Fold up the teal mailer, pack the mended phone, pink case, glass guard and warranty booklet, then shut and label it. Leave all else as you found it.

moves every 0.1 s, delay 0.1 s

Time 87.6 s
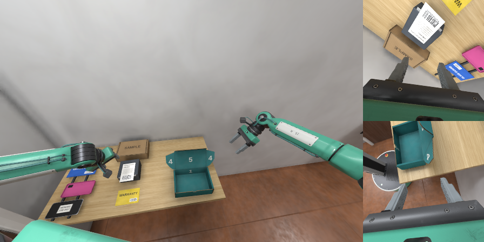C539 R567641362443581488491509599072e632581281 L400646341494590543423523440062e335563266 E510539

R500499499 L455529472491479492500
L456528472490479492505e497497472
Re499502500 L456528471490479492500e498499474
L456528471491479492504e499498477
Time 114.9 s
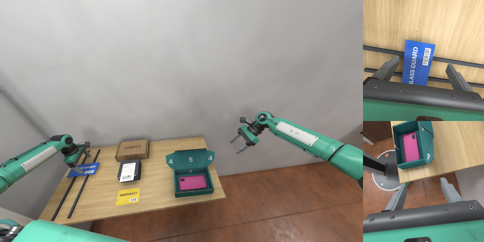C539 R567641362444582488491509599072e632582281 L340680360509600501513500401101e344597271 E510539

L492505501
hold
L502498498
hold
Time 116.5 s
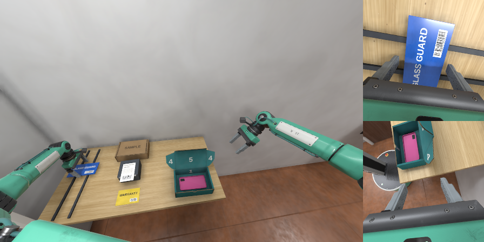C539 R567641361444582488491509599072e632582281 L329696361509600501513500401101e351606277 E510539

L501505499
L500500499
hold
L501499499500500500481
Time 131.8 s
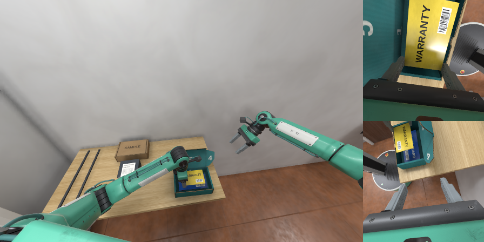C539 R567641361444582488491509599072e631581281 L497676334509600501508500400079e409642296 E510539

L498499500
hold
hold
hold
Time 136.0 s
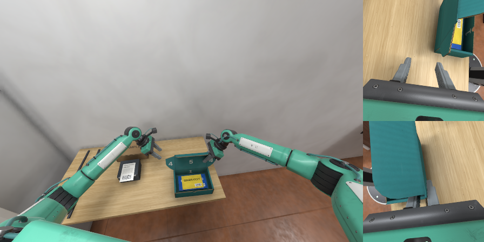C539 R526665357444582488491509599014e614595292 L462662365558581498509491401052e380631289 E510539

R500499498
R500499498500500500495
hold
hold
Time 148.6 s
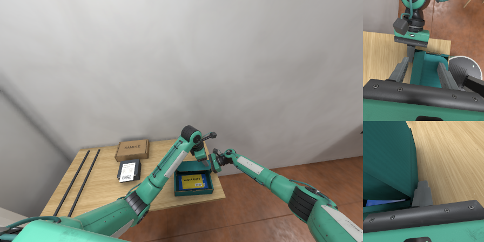C539 R523691359415553496495500600000e602622283 L528652346541591502505500400062e446647290 E510539

L501517479
L500517483500500500497
L500515485
L500513488501500500493
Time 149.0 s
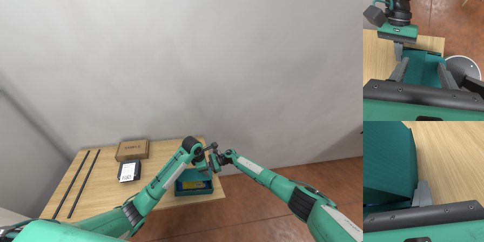C539 R524691359415553496495500600000e602622283 L528659337541591502505500400059e443651282 E510539

L500513490505500500500
L500514492509500501494
L500513495513500501500
L499511498516500501495
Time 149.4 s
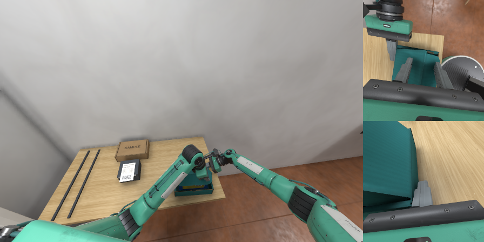C539 R524691359416553496495500600000e602622283 L529665332540591508505506400047e440654277 E510539

L499509499518500501500e483504490
L499508499519500501496e483504491
L499507500519500501500e485504490
L499507500517500501496e487503489
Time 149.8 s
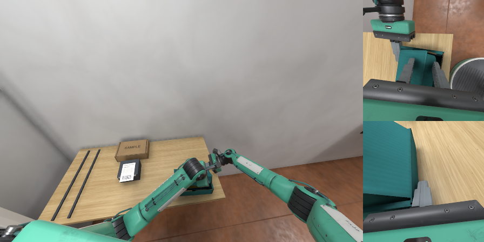C539 R524691359415553496495500600000e602622283 L529669331539587530505531405038e433656272 E510539

L499508499511500501500e492501492
L499510498e496501495
L499511498e498501497
L499512499e498501497
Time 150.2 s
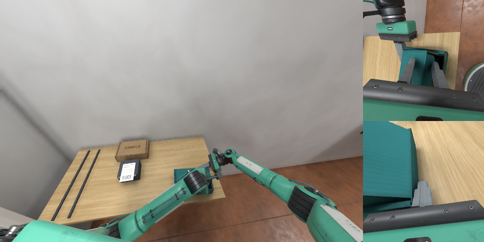C539 R524691360415553496495500600000e602622283 L529672330539581543504545411036e429657267 E510539

L499512499e498500497
L499512498500499500503e498500498
L499509499e499500499
L499504501500500500497e501500501
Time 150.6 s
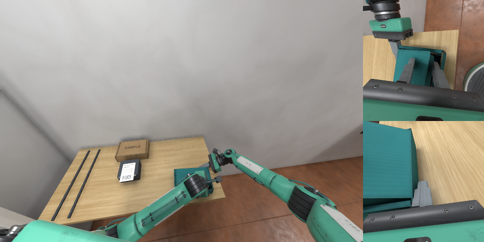C539 R524691360415553496495500600000e602622283 L529677329539581544505546411040e428658265 E510539

R499499499500500500500
hold
hold
hold
L499502497498500500500
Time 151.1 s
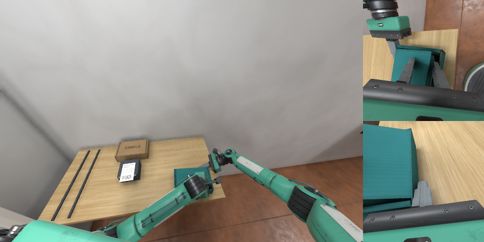C539 R524691359415553495495500600000e602622283 L529678329539581544505546411038e427658265 E510539

L500504491496500500515
L500506488493500500500
R500499499 L500507489492500500525
L500509492491500499500
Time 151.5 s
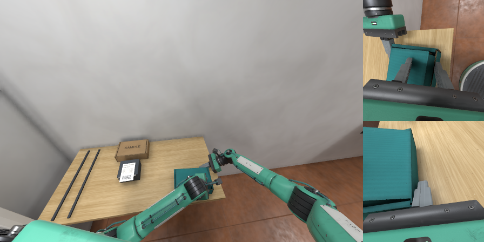C539 R523691359415553495495500600000e602622283 L529679326539583539505541409053e428658263 E510539

L500510494490500499500
L500510496491500500500
L499509498494500500500
R499499499 L499505498497500500503
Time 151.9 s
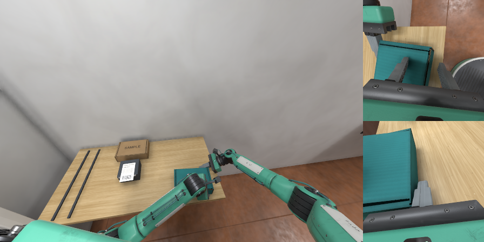C539 R524691359415553496495500600000e602622283 L529684323539588528505529404063e430658263 E510539

Le499499504
hold
hold
R509493502500500499500 L497485498498500500500
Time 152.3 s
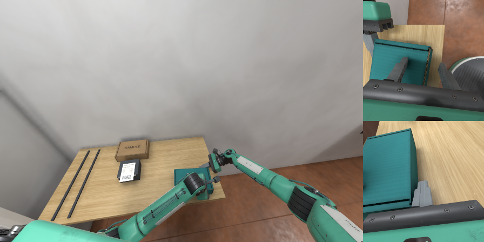C539 R524691359415553496495500600000e602622283 L529685323539588526505526404066e429658264 E510539

R518486505500500497500 L491472497496500500500
R522483507500500496500 L476473499499499500500e486498505
R522484506500500496500 L460482501504498501497e468498499
R521483506501500496500 L449487502506498502500e458497493
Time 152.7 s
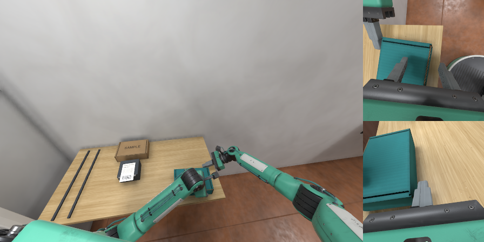C539 R530687361417556495495500600000e606618284 L524677323539589524505524403066e427658265 E510539

R520484505501500496500 L445489502507498502500e455495490
R518484501500500496500 L446490502507498502500e453493488
R515486494500500494500 L446490502507498502496e453490488
R508487482501500492500 L446490502508498502500e452486486
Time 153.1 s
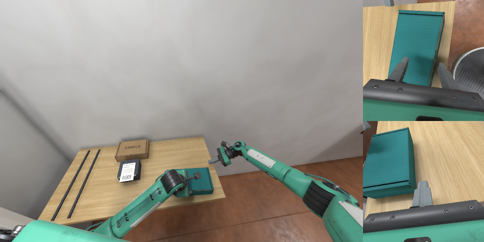C539 R539681363421561496495500600000e612612283 L502672324536587534507533406063e408656260 E510539

R501489471501500491513 L446490502508498503500e452483485
R498489464501500489500 L446492502508497503500e452480484
R497489462500500489528 L446494502507497502496e451476482
R496489462500500489500e520477492 L447497502507498502500e451472479
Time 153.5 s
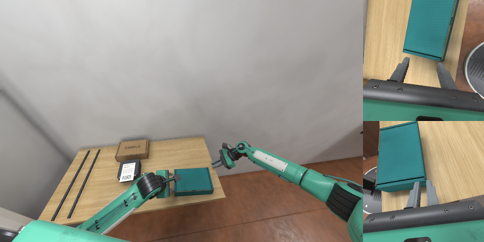C539 R541676353430572497495499600013e624605278 L478668326532584545509544411059e386648253 E510539

R496490465500500490500e516478495 L447499502508498502500e453468478
R498494478500500494500 L446502502508498502500e454463477
L446503502507498502496e462465472
R500499499 L446504503507498503500e470467468
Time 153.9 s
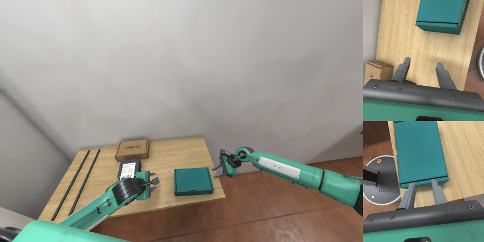C539 R540672340441581498496500600034e631596275 L455667327528579555510554417055e365634244 E510539

L447505502508497503500e479472462
R500499499 L446505502508497502500e482471463
L446505501508497502494e483469469
L446504501508498503500e491475469
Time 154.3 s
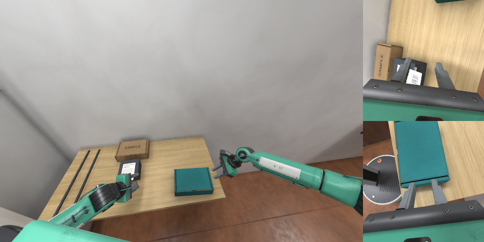C539 R540672339441581497495500600034e631596275 L432669329524573564511563423051e353620228 E510539

L450505502507498503500e498484468
L469503501
L490500499
L499499499501499500500
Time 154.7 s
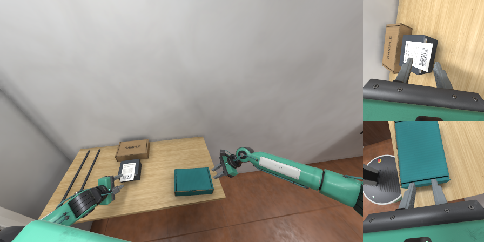C539 R540672340441581497495500600034e631596275 L412671330520568571511570430045e350611218 E510539

hold
hold
L502505505
L504512510500501500500
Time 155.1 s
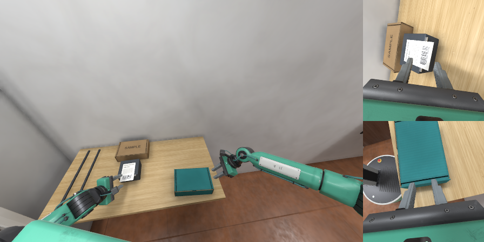C539 R540672339441581497495500600034e631596275 L412671330520567572512571430045e350611216 E510539

L504513512
L503510510
L503509509
L504508508
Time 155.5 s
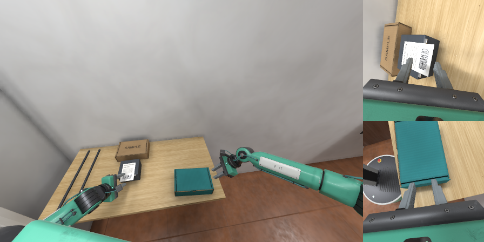C539 R540672339441581497495500600034e631596275 L413677335520567571511571430045e352616221 E510539

hold
L501500501
hold
L500499499500500500460
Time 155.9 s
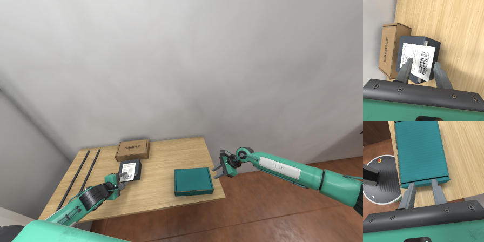C539 R540672339441581497495500600034e631596275 L414679337521567571511571430045e354619223 E510539

L500499498500500500460
L500499499500500500460
L500499500500500501477
hold
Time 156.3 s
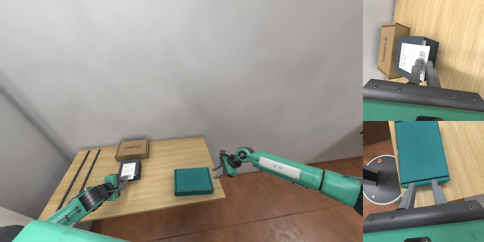C539 R540672340441581497495500600034e631596276 L414679337521567571511571430004e353618223 E510539

R499500501500500499500
R499500500
L499507500498500499500
hold
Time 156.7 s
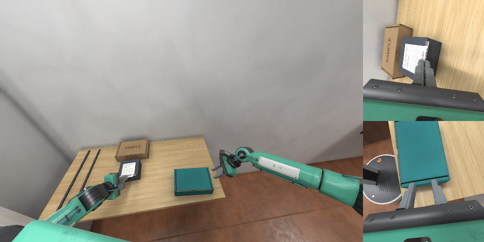C539 R540672340442581497495500600034e631596276 L414677338520566572510572431001e353619223 E510539

hold
hold
L499500503
L498493505e491492514
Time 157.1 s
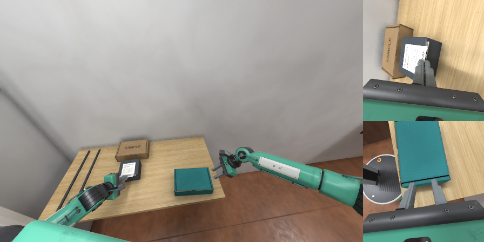C539 R540673340441581497495500600034e630596276 L414677338520566573510572432001e353619223 E510539

L498488506e489490515
L498483508e490490514
L499481507e491490513
L499479507e491490513
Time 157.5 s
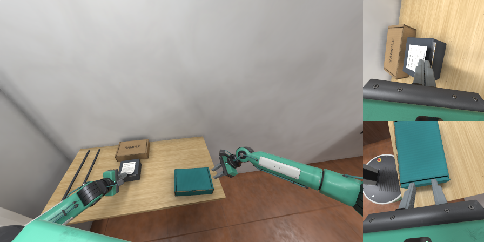C539 R540672339442581497495500600034e631596275 L413672340521567571511571430000e350615226 E510539

L499479507e492490513
L499479508e492490514
L499478509e492489514
L500477508e491488515
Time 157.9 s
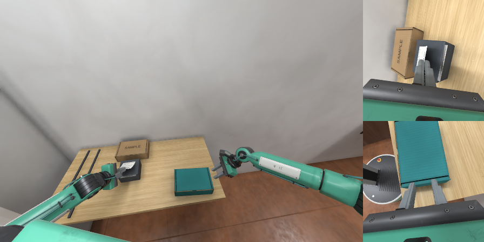C539 R540672339442581497495500600034e631596275 L413664344521567571511571430000e347611232 E510539

L506479505500504500500
L516482503500508500500
L529488502501514500500
L540494499501519500500
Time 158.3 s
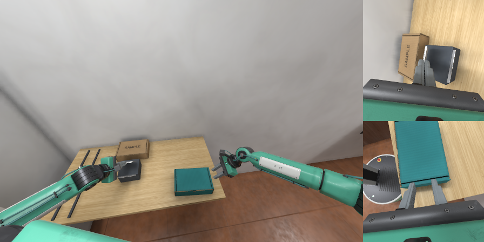C539 R540672339442581497495500600034e631596275 L416655347525568570507570429000e343604239 E510539

L547497497500522500500
L550498495500524500500
L550498495500524500500
L550499494500524500500
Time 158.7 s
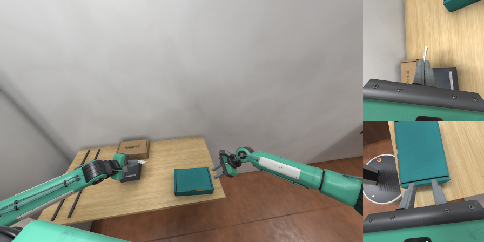C539 R540672339442581497495500600034e631596275 L435653346545567559485571431000e342601253 E510539

L551499493500525500500
L551499493500525500500
L550500494500525500500
L550502494500525500500
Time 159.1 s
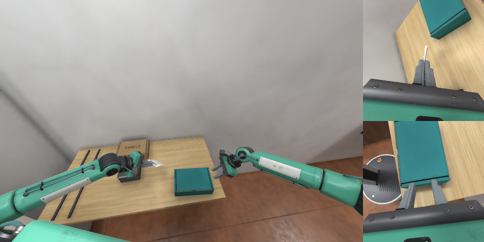C539 R540672339442581497495500600034e631596275 L456653344562567540461571441000e347606268 E510539

L550503493500525500500
L549503493500525500500
L548503493500524500500
L547504493500524500500
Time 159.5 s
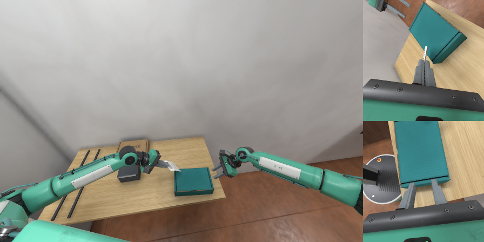C539 R540672339442581497495500600034e631596275 L478655342573567514442571459000e360617282 E510539

L546505493500524500500
L545505494501524500500
L545504494501524500500
L542504494500522500500
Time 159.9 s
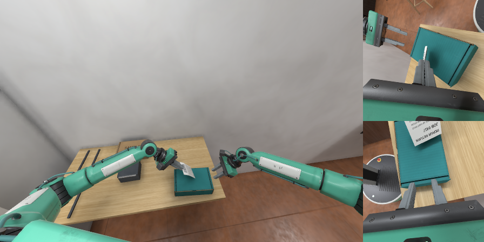C539 R540672339442581497495500600034e631596275 L498657339573567487432571482000e379625297 E510539

L526502496500514500500
L508500498
hold
hold
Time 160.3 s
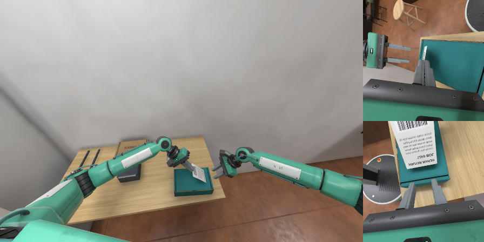C539 R539672339441581497495500600034e630596274 L509659337569567472430571497000e392627304 E510539

hold
hold
L500500500
hold
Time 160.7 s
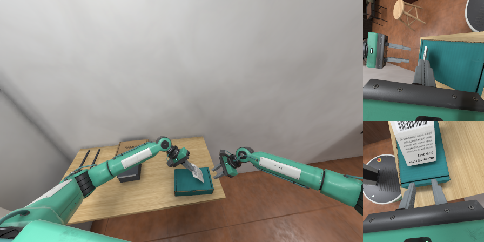C539 R540672339442581497495500600034e631596275 L509659337569567472430571497000e392627305 E510539

hold
hold
L496508499
L493517499
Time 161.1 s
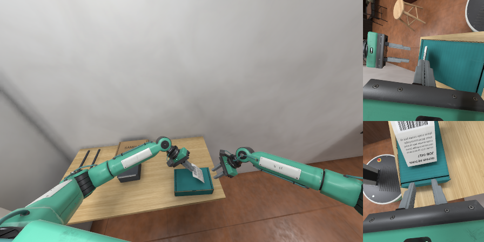C539 R540672339442581497495500600034e631596275 L509659337569567472430571497000e392627305 E510539

L490520499
R498499499 L488519498
R488500498 L488519499
R477502498 L489519499
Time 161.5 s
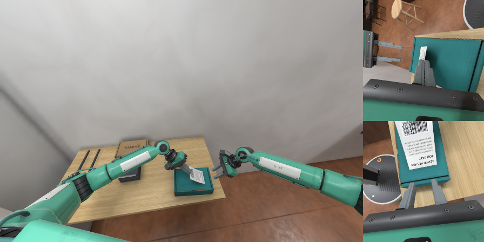C539 R539672339442581497495500600034e631596275 L505667337569567472430571497000e390629301 E510539

R472504498 L490519499e497501496
R472504498 L491518499
R473503498 L493516498
R475504497 L495513498
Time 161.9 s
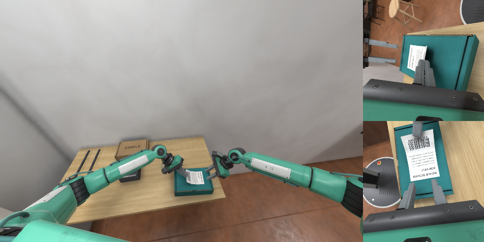C539 R529674338442581497495500600034e626598280 L501675337569567472430571497000e388630299 E510539

R480507497 L497507499
R486510498
R491511499 L499503499
R494510499
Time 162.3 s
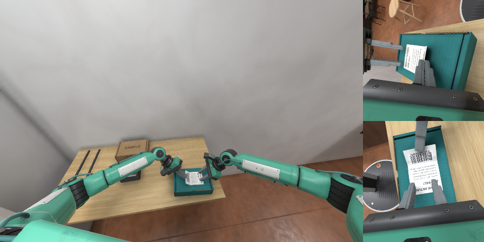C539 R520677338442581497495500600034e620602284 L500679337570566473431572497000e388631298 E510539

R497509499
R500508500
hold
R501504499 L499502499499500502500
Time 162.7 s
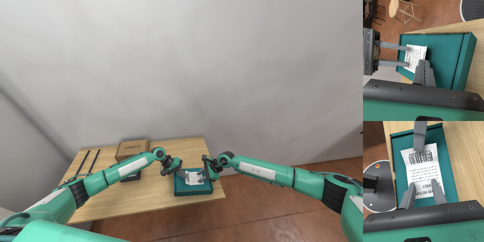C539 R518681338441581497495500600033e619604284 L500679337570566473431572498000e388631298 E510539

hold
hold
L498500499
L497499499499500502510
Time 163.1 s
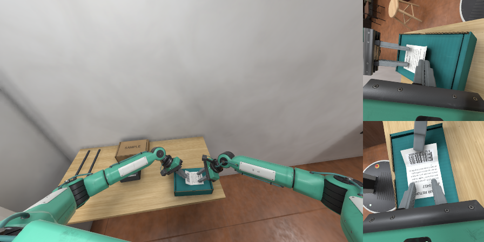C539 R518681339441581498495499600033e619604284 L500679338570566473431572498000e388631298 E510539

L493497499499500502509
L488496498499500501512
L483494498
L480491498499500501510
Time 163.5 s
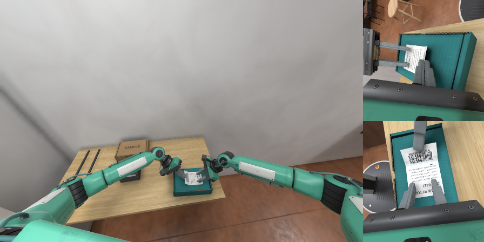C539 R517681338440580497495499600034e618604284 L499678337569567473430571498000e386630297 E510539

L482487499
R503504498 L489486499
L496490499
hold
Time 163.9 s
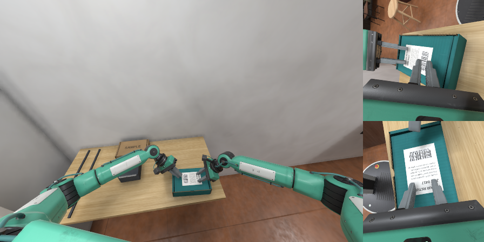C539 R518681338441581498495499600034e619604284 L492674337569567472430571497010e381627296 E510539

hold
hold
hold
L500499499
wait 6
L502499499
hold
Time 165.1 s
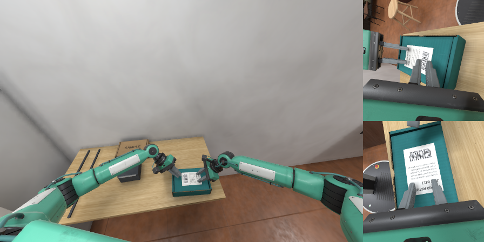C539 R518681338441580498495499600034e619604284 L491673337569567472430571497010e381627296 E510539

hold
L500500499
L502500499501499501500
L511503499504495502500
L521506500506491503490
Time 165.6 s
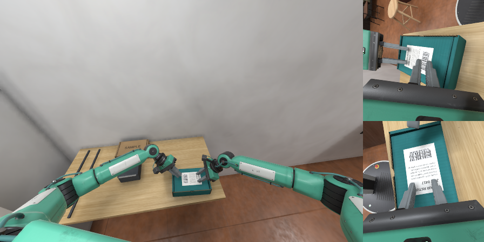C539 R518681338441581498495499600034e619604284 L492673337568568473429571497010e381627296 E510539

L528507500506491503500
L530507502505492503500
L531507502504494502500
L528507501504495502500
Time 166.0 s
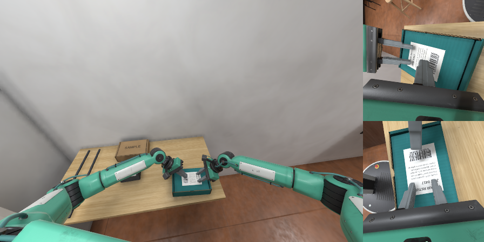C539 R518681338441581498495499600034e619604284 L503676337568572487427568494000e386631296 E510539

L519507500
L511508500
L506508500500499500500
L504508499
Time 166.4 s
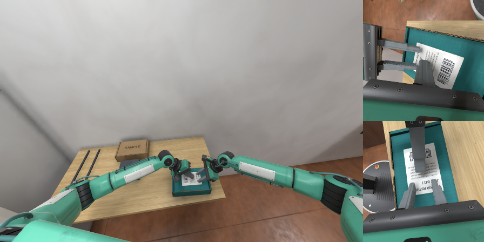C539 R518681338441580498495499600034e619604284 L511680338567574492426567493000e393634297 E510539

L502505499
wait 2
L501501500
L501503500
hold
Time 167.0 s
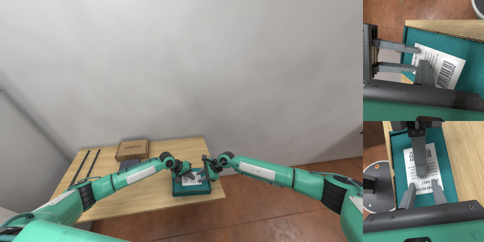C539 R518681339441581498495499600034e619604284 L512682338567574492426567492000e395635297 E510539

hold
R500503498 L501503500
R498502498 L501504500
R502502498
R508501498
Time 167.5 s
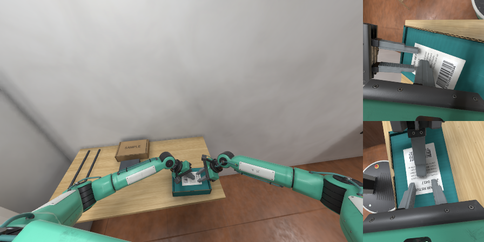C539 R518681339441581498495499600034e618604285 L512682338567574493426567492000e394635297 E510539

R514502499
R516502500
R516503500
R514503500 L499504499
